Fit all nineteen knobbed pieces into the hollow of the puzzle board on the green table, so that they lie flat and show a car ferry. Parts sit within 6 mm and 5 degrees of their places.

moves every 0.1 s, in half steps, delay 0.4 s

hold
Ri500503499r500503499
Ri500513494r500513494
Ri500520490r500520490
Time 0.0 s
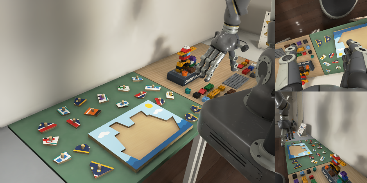C531 R602628517500600500413500451153t500408676i530590678m500590678r470590678e598486450

Ri500527483r500527483
Ri500521485r500521485
Ri500514489r500514489
Ri500507494r500507494
hold
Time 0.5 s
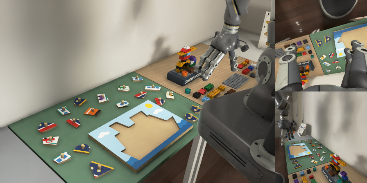C531 R602628517500600500413500451153t500407676i530610668m500590678r470610668e598486450

Rt500501500m500499500
R491500501t500509500m500491500
R480500503500498500500t500512500m500488500
R460502504500494500500t500511499m500489499
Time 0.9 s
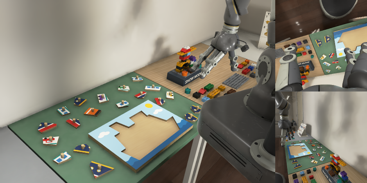C531 R602628517500600500413500451153t500407676i530624657m500590678r470624657e598486450

R438504506500492500500t500509499m500490499
R421504504500492500500t500507500m500489500
R409504502500490500500t500507500m500488500
R404506499500488500500t500507500m500488500
R401508494500490500500t500507500m500488500
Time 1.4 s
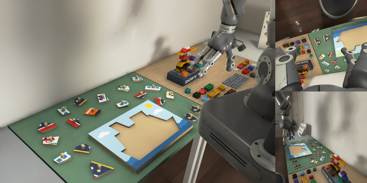C531 R596628517500600500414500448134t500420676i530624657m500576678r470624657e595486451

R402510488500490500500t500508500m500488500
R403510484502488501500t500508500m500488500
R410508483502490501500t500509500m500488500
R423508483499492502500t500509499m500488500
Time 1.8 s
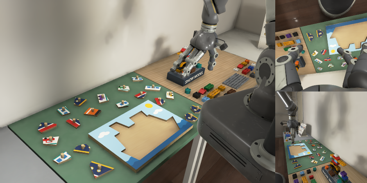C531 R576629517500600500419500442111t500428676i530624657m500562678r470624657e586488452

R446506485499494502500t500510499m500488500
R468504490500496500500t500510500m500488500
R483500494t500510500m500488500
Rt500511500m500495500
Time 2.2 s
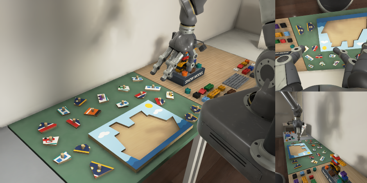C531 R555631514500600500423501436088t500437676i530624657m500547678r470624657e578490452

R497500501t500512500m500495500
Rt500512500m500497500
R500500500t500512500
Rt500512500 B501500496
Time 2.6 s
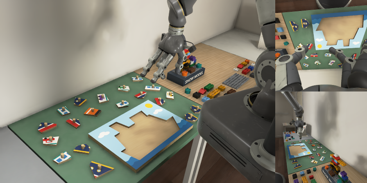C531 R548632512501600500425501434062t500448676i530624657m500533678r470624657e576490451

Rt500505499i500498502m500490498r500498502 B504500484
Rt500502500i500501500m500499500r500501500 B508500467
R503500503t500505499i500499501m500494498r500499501 B512499451
Rt500503500i500500499m500504501r500500499 B514499441
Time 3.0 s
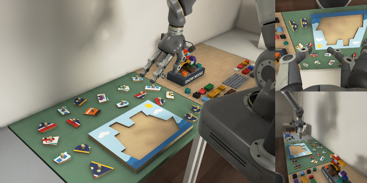C531 R548632512500600500425500434046t500461676i530624657m500530678r470624657e576490452

R504500501m500504501 B515499438
R502500500i500504496r500504496 B514499441
Ri500505496r500505496 B512499449
B509500463
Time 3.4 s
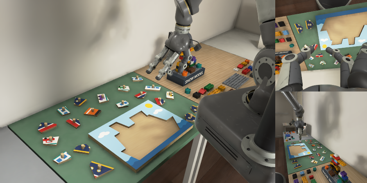C531 R562632522501600500418501443035t500467675i530623658m500525677r470623658e584490459

R498500498 B505500481
R496500498i500501499r500501499 B505500500
R496498498 B513500520
B526501539
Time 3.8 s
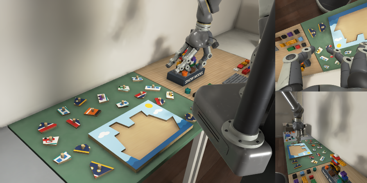C531 R583632533500600500409500458038t500468675i530623659m500529678r470623659e593490467

R496502506500498500500 B537502553
R494504503 B542502559
B541502557
B535502550
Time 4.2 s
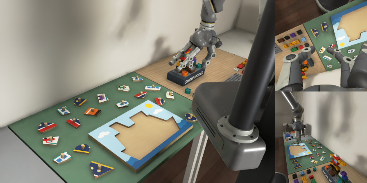C531 R580632536500600500410500456038t500468675i530624657m500529678r470624657e588490472

B526501537
R502498499 B513500517
hold
R507496498
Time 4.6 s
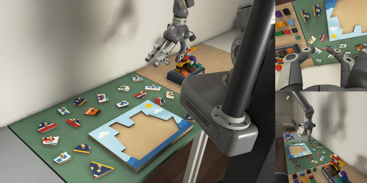C531 R549632547500600500420500441038t500468675i530625657m500529678r470625657e570490486

hold
hold
hold
hold
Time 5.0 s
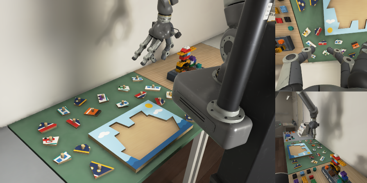C531 R541632549500600500423500437038t500468675i530625657m500529678r470625657e567490488

hold
hold
R500498500
R500486500e500486500
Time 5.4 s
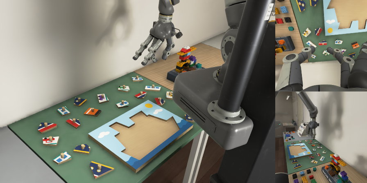C531 R541632549500600500423500437038t500468675i530625657m500529678r470625657e567490488

R500470500e500470500
R500460500e500460500
R500458500e500458500
R500464500e499462502
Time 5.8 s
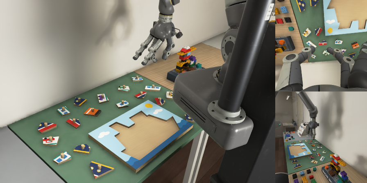C531 R541632549500600500423500437038t500468675i530625657m500529678r470625657e567489487

R500480500e499478502
hold
hold
hold
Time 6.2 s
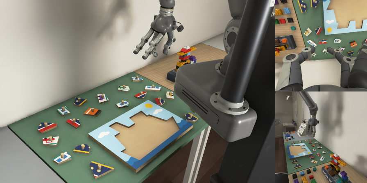C531 R541623550500600500423500437038t500468675i530625657m500529678r470625657e567480487

hold
R499502502
R497520509
R493542521
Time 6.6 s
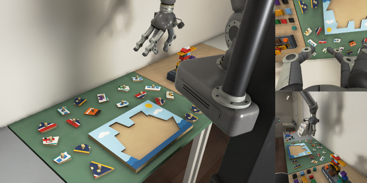C531 R541621550500600500423500437038t500468675i530625657m500529678r470625657e567479488

R486562535502502501500
R481574551
R475582561501502503500
R473588567
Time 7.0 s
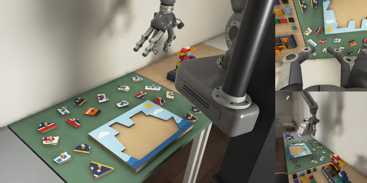C531 R541624551500600500423500437038t500468675i530625657m500529678r470625657e566482492

R474590571504502501500
R472590571504504501500
R472586571503504503500
R472582571
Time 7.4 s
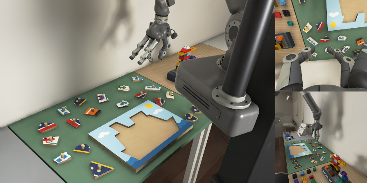C531 R536641563499600500422499438038t500468675i530625657m500529678r470625657e561499506

R474574571506502502500
R472566571506502502500e480596527
R472556571506502502500e484596522
R472548571503502503500e490596516
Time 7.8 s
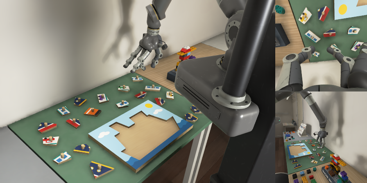C531 R530661578498600501420499440038t500468675i530625657m500529678r470625657e556521518

R476538564503502503500
R481528551504502501500
R486520535506502502500
R490512522
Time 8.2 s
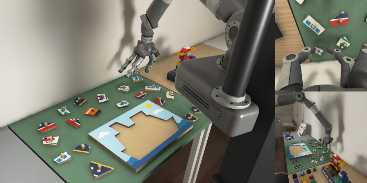C531 R524675594498600503419500441038t500468675i530625657m500529678r470625657e553543523

R496506511
hold
hold
hold
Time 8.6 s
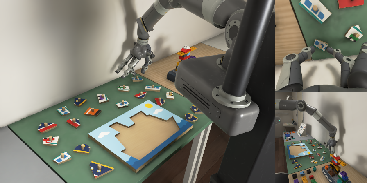C531 R520681604497600505418500443038t500468675i530625657m500529678r470625657e552557524

R498510499500502500500t500504500m500495500
R496522501
R496526501t500504500m500495500
R497522501t500504500m500495500
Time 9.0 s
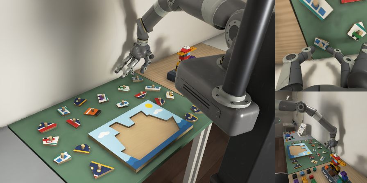C531 R520681604496600505418500443038t500468675i530625657m500529678r470625657e552557524

R500514500t500504500m500495500
R500510500t500504501m500495500
R499504502t500504501m500495500
R500502500t500504500m500495500
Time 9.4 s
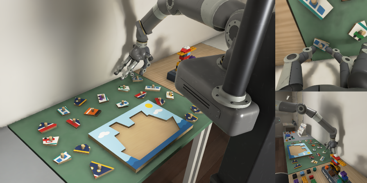C531 R519686605497600505418500443029t500472675i530625657m500524678r470625657e552563524

Rt500505500m500495500
Rt500506500m500495500
Rt500505500m500495500
Rt500505500m500495500
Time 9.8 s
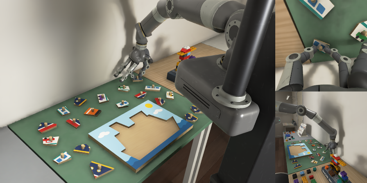C531 R519688605496600505418500443019t500476676i530625657m500518678r470625657e552565524

R500494500t500502499i500499500m500496498r500499500
R501486498t500506497i500496503m500490495r500496503
R503476492500498500500t500509496i500493506m500485493r500493506
R504468482500496500500i500492506r500492506
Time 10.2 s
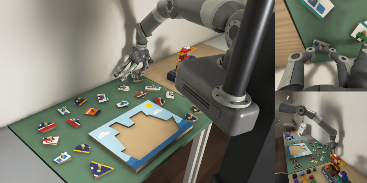C531 R519688605496600505418500443010t500481676i530625657m500514679r470625657e552564524

R506462464500492500500t500510496i500492506m500485494r500492506
R507460441500486500500i500492506r500492506
R510466419500482500500i500492505r500492505
R513476403500478500500i500492505r500492505
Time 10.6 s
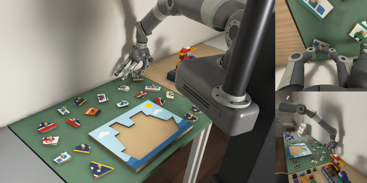C531 R519684603496600505418500442008t500482676i530620661m500513678r470620661e552556524

R517486394498476499500i500492505r500492505
R517494386496476499500i500492505r500492505
R517500381498474499500i500492504r500492504
R517502381498474499500i500492504r500492504
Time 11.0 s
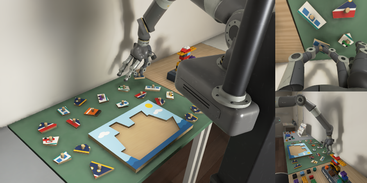C531 R521676589495600506425501434007t500482676i530609668m500513678r470609668e553534522

R517500381498474499500
R516500383498474499500
R516502383498474499500
R518502384498474499500
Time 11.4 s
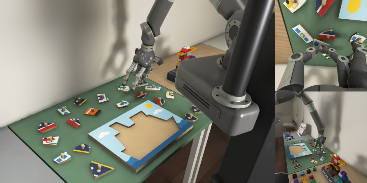C531 R525675564494600505440501420007t500482676i530599674m500512678r470599674e554519517

R518500384498474499500
R517500386498476499500
R514502397498478499500
R513506411498480499500
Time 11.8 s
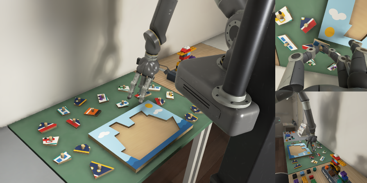C531 R528675538494600504457501410007t500482676i530596676m500512678r470596676e551511511

R509510436498486499500
R506516456498490499500e477512492
R504518474e485516499
R503518486500496500500e489516503
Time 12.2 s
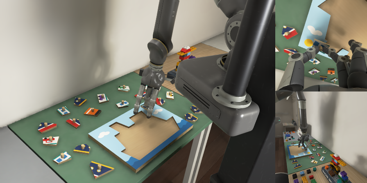C531 R532675514493600502474500403007t500482676i530596676m500512678r470596676e543508505

R500514494e492514506
R501512498e497512508
R500508500
R500504500
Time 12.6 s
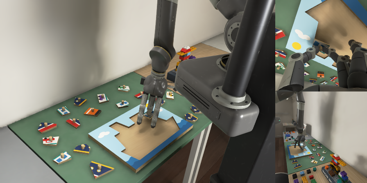C531 R533679505493600501481500402007t500482676i530596676m500512678r470596676e539511504

hold
hold
R499502502500498500500
R499506502
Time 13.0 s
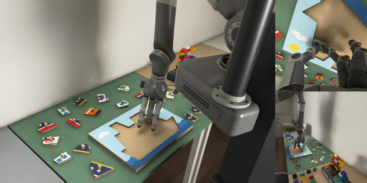C531 R533681505493600501482500402007t500482676i530596676m500512678r470596676e539513505

R499510502500498500500
R499510502
R500510500
R500510500
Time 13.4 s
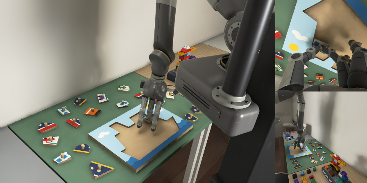C531 R533682505493600501483500402007t500482676i530596676m500512678r470596676e538514505

R499508504
R500504506
R500502506
hold
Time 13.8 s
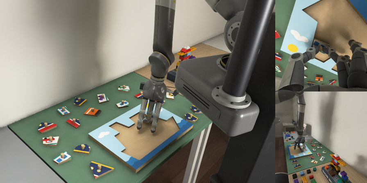C531 R533684505493600501483500401007t500482676i530596676m500512678r470596676e538516506

hold
Rt500507498i500499500m500489496r500499500
R500498500t500502499m500496498
Rt500499500i500501500m500501500r500501500
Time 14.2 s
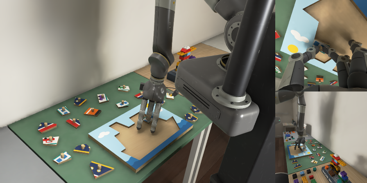C531 R533685506493600501483500401007t500482676i530596676m500513678r470596676e538517507

Rt500498500i500501500m500502500r500501500
Rt500497500m500503500
R500498500t500496500m500504500
R500490500t500488500i500514492m500513500r500514492
R500482500i500518489m500513500r500518489
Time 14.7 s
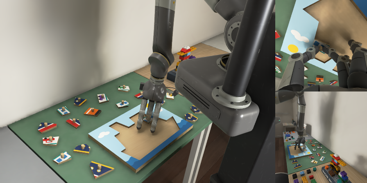C531 R533685506493600501483500401010t500481676i530596676m500514678r470596676e538517507

R493474502500508500500t500492500i500522486r500522486
R487468502500518500500i500516489r500516489
R472470503501532498500i500510492r500510492
R458478505499548497500i500505495r500505496
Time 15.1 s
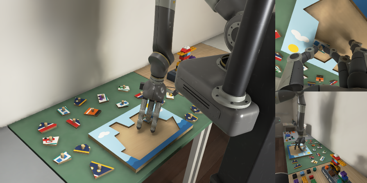C531 R533683506493600501483500401026t500474676i530603672m500523678r470603672e539515506

R442490508499568497500i500503497r500503497
R431498511499582497500
R425500511498588499500
R423498510498588499500
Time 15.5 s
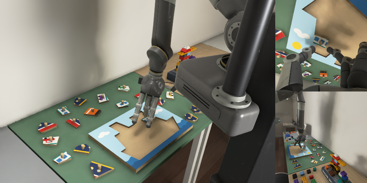C531 R528677507494600503465500406038t500469676i530622660m500529678r470622659e537509501

R426500513498588499500r500503497
R425500511498588499500r500503497
R425500511498588499500e432526426
R425500511498588499500r500503497e433532423
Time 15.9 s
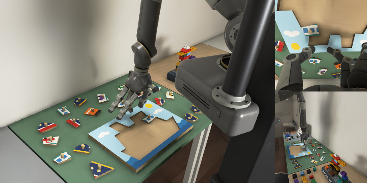C531 R513676509497600504416500446038t500469676i530624657m500529678r470620661e525510491

R425500511497588501500r500503497e441538425
R426500513499588502500r500503497e448542430
R426498513499586502500r500503497e454546436
R427500511499586502500
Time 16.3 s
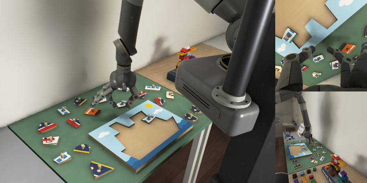C531 R496676512501600503401500512038t500468676i530624657m500529678r470619662e510516476

R435506510499576502500
R446510509499564502500
R461516508501548503500r500506495
R475520504501532503500
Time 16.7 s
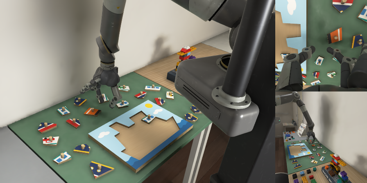C531 R480676514501600501430500572038t500468676i530624657m500529678r470616664e500527461

R487518502501518503500
R493514502499510502500r500505496
R497510501r500505496
Rr500505496
